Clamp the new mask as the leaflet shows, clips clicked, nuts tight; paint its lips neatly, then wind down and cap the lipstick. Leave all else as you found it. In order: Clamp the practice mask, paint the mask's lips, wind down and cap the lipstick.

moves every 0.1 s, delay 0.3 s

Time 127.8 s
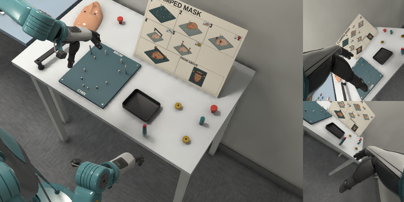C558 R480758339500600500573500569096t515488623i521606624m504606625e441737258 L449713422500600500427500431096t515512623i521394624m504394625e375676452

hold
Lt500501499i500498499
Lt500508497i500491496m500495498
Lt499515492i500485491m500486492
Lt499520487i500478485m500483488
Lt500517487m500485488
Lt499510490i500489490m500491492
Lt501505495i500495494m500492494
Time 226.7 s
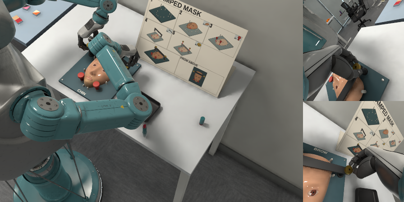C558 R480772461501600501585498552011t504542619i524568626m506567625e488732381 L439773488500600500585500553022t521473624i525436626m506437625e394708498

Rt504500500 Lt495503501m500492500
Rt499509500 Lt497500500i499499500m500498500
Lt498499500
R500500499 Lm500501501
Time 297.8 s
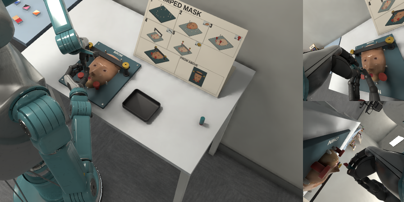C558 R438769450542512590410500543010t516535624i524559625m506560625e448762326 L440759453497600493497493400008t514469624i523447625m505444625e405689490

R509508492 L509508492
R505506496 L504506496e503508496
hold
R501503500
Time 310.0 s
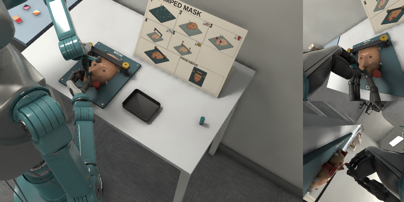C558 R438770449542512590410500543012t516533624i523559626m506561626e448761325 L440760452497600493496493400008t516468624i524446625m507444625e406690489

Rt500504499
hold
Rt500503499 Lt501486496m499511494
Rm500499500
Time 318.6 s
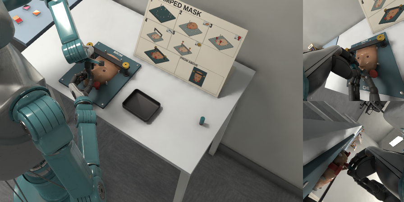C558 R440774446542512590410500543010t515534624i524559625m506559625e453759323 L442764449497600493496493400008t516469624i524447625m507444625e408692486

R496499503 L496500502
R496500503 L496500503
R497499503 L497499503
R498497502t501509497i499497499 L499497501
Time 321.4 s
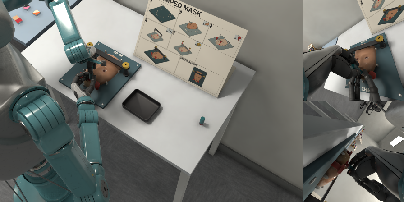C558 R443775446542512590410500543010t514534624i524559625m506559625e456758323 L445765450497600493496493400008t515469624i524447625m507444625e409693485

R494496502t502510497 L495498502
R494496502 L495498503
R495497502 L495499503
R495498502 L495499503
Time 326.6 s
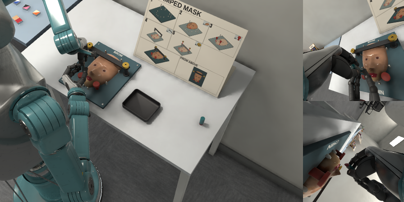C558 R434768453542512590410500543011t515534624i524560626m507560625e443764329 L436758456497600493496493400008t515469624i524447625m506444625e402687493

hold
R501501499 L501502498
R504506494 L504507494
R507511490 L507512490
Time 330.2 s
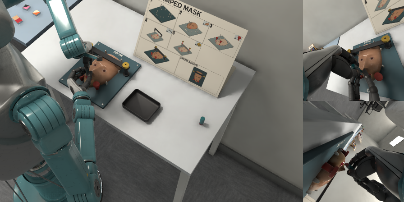C558 R439772450542512590410500543011t515534624i524560626m507560626e450761326 L441762453496600493497493400008t515469624i524447625m506444625e406690489

R497501502 L497502502
R496501503 L496502503
R495501503 L496502503
R495502502 L496503503
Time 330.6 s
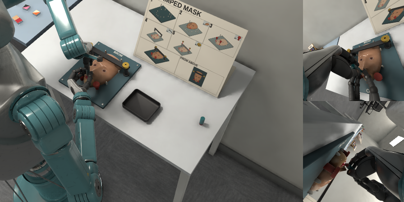C558 R439773450542512590410500543011t515534624i524560626m507560626e450761326 L441763453497600493497493400008t515469624i524447625m506444625e406690489

R496502501 L496503502
R497499500 L497500501
R498496500t501505499i500499500 L498497500
R496491502 L497493502
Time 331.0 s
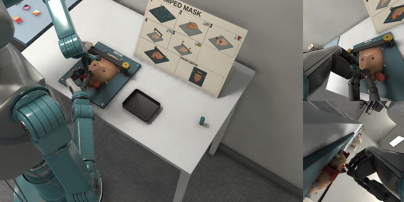C558 R438773451542512590410500543012t515533625i524559626m507560625e449762327 L440763454497600493497493400008t515468624i524447625m506444625e405691490

R495488504t501504499 L495489504
R494486505 L493487505
R494487504t500502499 L493488504
R496492502m500499499 L496492503
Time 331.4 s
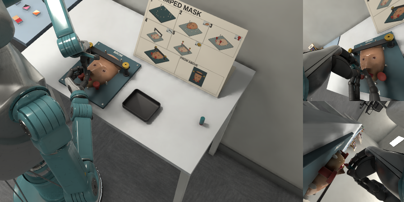C558 R436772452542512590410500543011t515533625i524560626m507560625e447763328 L439762455497600493496493400008t515469624i524447625m506444625e404690491

hold
Rt500504499i499498499
Rt500506498i499497498m499498499
R500499500500500499500t500509498i499496498m499497499 L500500500500503499500
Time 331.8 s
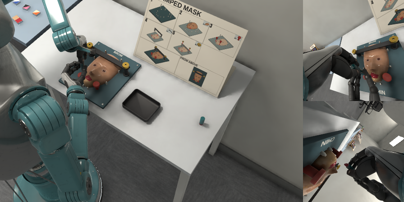C558 R434767453542512590410500543012t516533624i524560626m507560625e442764329 L436757457497600493497493400008t515469624i524447625m506444625e402687494

R501497500499500497500t500509498i499495499m500496499 L500498500499519496500
R502495500499499496500t501512496i499493498m500495498 L500495501498537492500e476485519
R502494501499499495500m500494498 L500494501499545490500e467483525
R503494501499500495500t500509497i499494498m499495498 L501494501499547490500e460487525
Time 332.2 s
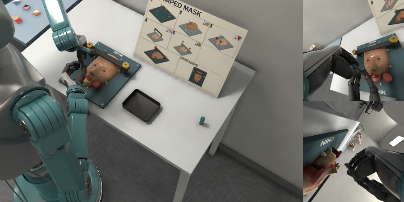C558 R434767453542512590410501543011t516534624i524560625m506560625e442764330 L436757457498600493492493401008t515469624i524447625m506444625e400686495

R503494501499500496500t500507498e497500502 L502495501500547491500e453491527
R503495501500499496500m500496498e499501502 L501495501501547491500e448494525
R503496501500499497500t499507498i499495498e501502502 L501496501501547491500e446496522
R503496501499500497500t499507498m500497498e501501502 L502497501501548491500e449495516
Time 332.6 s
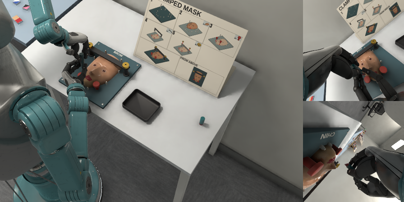C558 R436764454543511590410508542010t516535624i524560626m506560625e442764331 L437754457505599490432496426008t516469624i524447625m506444625e384680506

R502497500t499506498m500497499 L501498501502548492500
R501498500500500499500t499507498i499495499 L500499501503548493500e477479500
Rt500508498 L501500500503547493500
Ri499494498m499496498 L502500500503546493500
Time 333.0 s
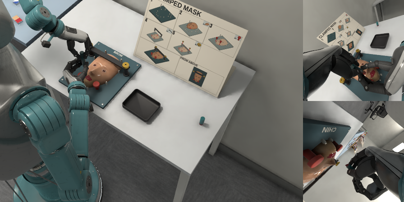C558 R437763454542510590410512541010t516535624i524560625m507560625e442765332 L437753457509599487401508487008t516468624i524447625m506444625e364677512

L502499501502541494500e530458475
Rt499507498i499495498 L501499502502536496500e527477481
Rt499507498i499496499m500498500 L499501502503530498500t498484495i498505498m499509496
L499501502502518499500
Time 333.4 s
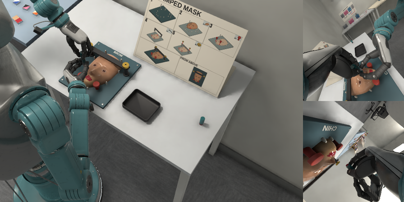C558 R437763454542509590410513541010t516535624i524560626m507560625e442765332 L437753456510598485412516546008t516468624i524447625m506444625e366665508

Rm500498499 Le503502500
hold
Rt499505499i499496499m500498499
Rt499504499
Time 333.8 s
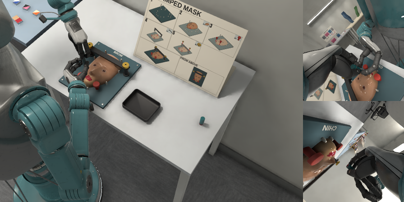C558 R437763454542509590410513541011t515534624i524560626m506560626e442765332 L437752457508598484440517578008t516468624i524447625m506444625e374659503

L500501500501504499500
Ri500497499m500499499 L500501500501521497500e510507499
Rt499504499 L500500500501538495500e517518501
Rt499503499m500499500 L500500502501546495500e519528504
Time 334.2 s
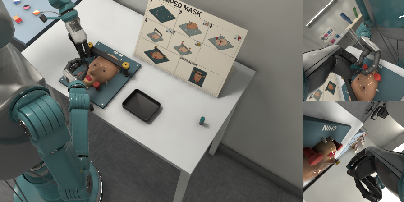C558 R437763454542509590410513541011t515534624i524560626m506560625e442765332 L437752457508598484440517578008t516468624i524446625m506444625e374660503

L500501502502548495500e522534503
Rt499504499 L500501502502548495500e524535500
L500501502502543495500
Rm500499499 L501501502501526497500
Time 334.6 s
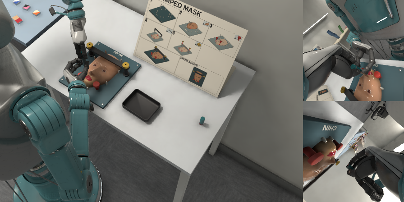C558 R437762454542509590410513541011t515534624i524560626m506560625e442765332 L437752457505598481491519598008t516468624i523446625m506444625e382670504

Ri499498499
Rt499503499 L500500500
hold
Rt500505498i499497499 L500500500501504500500
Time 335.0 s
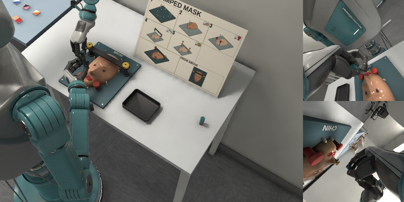C558 R437763454542509590410513541011t515533624i524560626m506560625e442764332 L437753457501598481539517591008t516468624i523446625m506444625e389676502

Rt500507498i500496499m500498499 L501500500501519498500
Rt500508498m500497499 L501501500501534496500e523511486
Rt500510497i499494498m500496498 L501501501502541496500t498485495m500510495e524520486
L501501501502543496500
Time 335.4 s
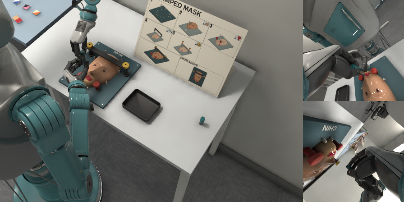C558 R437763454542509590410513541011t515534624i524560625m506560625e442764332 L437753457501598482541516590008t515468624i523446625m506444625e390676501

L501500501502543495500
Rt500509498i499495499 L501500500502542495500
L502500500502542496500
L502500500502539496500
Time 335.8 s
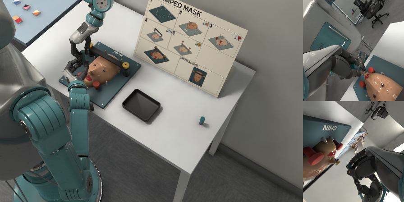C558 R437762454542509590410513541010t515534624i524559625m507560625e442765332 L437753458497599484583511555008t515468624i523446625m506444625e399682495

Rt500508497m499497499 L501500499502524497500
Rt500506498i499496498m500498500 L500500499501508499500
Rt499504499i499497499m500499500
Rt499503499
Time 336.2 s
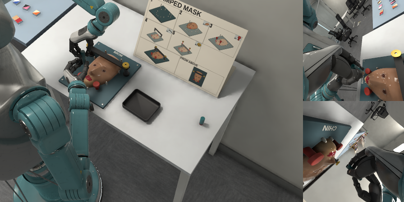C558 R437763454542509590410513541010t515535624i524560626m507559625e442765332 L437753458495599488600505498008t515468624i524446625m506444625e406680487

Rt500503499
Rt500501500i500499500m500499500
Rt501500500i500501500m500501500
Rt500499500i500502500m500502500
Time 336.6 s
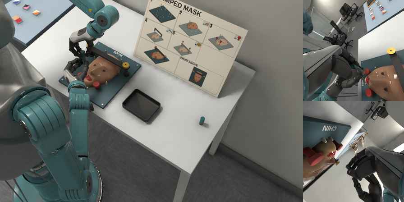C558 R437763454542509590410513541011t515534624i524560626m507560625e442765331 L437753458495599489600504491008t515468624i523446625m506444625e407680486

Rt500498500i500502500m500503500
Rt500497500i500503500m500503500
Rt500497500i500503500m500503500
hold
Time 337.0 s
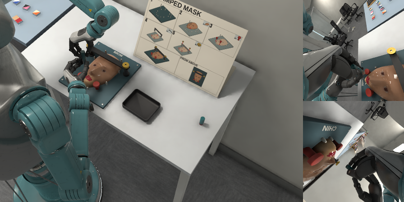C558 R437763454542509590410513541013t515533624i524562626m507561625e442765332 L437753458495599490600504491008t515468624i523446625m506444625e407680486

hold
Rt500499500m500501500
hold
hold
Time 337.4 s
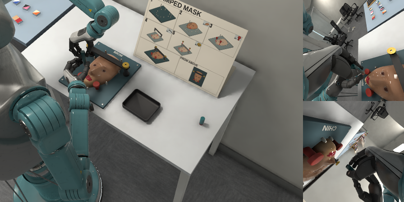C558 R437763454542509590410513541020t515529624i524565626m507565625e442765332 L437753458495599489600504491008t515468624i523446625m506444625e407680486

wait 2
R501500501
R502500502t500502500i500498499m500498500
Rt500504499i500496499m500498499
Rt500502500i500498500m500498500
Rt500503499i500498499m500499499
Rt500500501i500499500m500499500
Rt500501500
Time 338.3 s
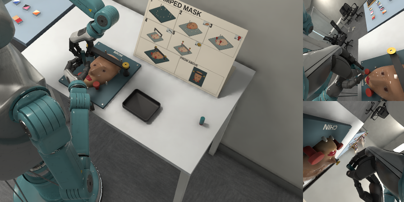C558 R437763455542509590410513541017t515531624i524563625m507563625e443765332 L437753458495599489600504491008t515468624i523446625m506444625e407680486

Rt501507498i499496499m499497499
Rt501515495i499492498m499493498
Rt501517494i499491497m499492497
Rt501515495
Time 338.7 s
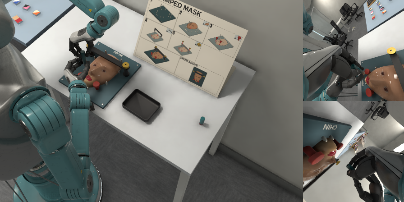C558 R437763455542509590410513541015t515532624i524562625m507562625e443765332 L437753458495599489600504491008t515468624i523446625m506444625e407680486

hold
hold
Lt499492498i499502499m500505498
Lt499500500i500501500m500501500
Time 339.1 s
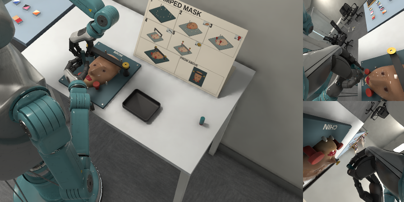C558 R437763455542509590410513541010t515535623i524560625m506559624e443765332 L437753458495599489600504491008t514468624i523447625m506444625e407680486

Lt500501500i500499500m500499500
Lt500501500i500498500m500498500
Lt500502500i500497500m500498500
Lt500502500i500497500m500497500
Lt500508500i501487500m500490500
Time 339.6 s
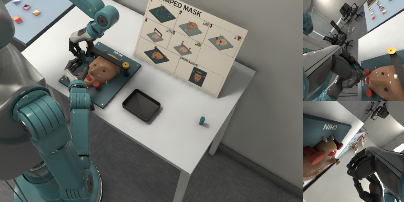C558 R437763455542509590410513541009t515535623i524560625m506559624e443765332 L437753458495599489600504491012t514470624i524445625m506442626e407680486

Li500487500m500489500
Lt501504500m500492500
Lt501500500
hold
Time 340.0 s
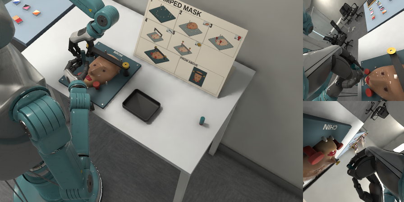C558 R437763455542509590410513541009t515535623i524560625m506560624e443765332 L437753458495599489600504491019t514473624i524441625m506438625e407680486

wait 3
L500495501
L501487501
L501481502
L501479502
